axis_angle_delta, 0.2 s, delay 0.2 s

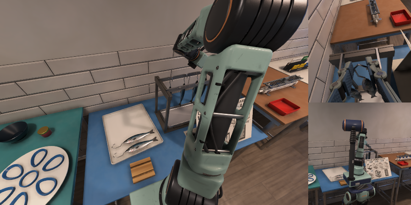R 496 -408 408, 12 -81 -58, -99 -14 -2, 29. Base. Head -19 44. Camera -2 108 743, 68 -24 -69, -33 -94 0

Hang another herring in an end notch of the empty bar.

position: 0.0 0.0 -0.8; rotation: 0.44 0.51 -0.74 0.4; gripper: 2.6
base: 0.0 0.0 0.0
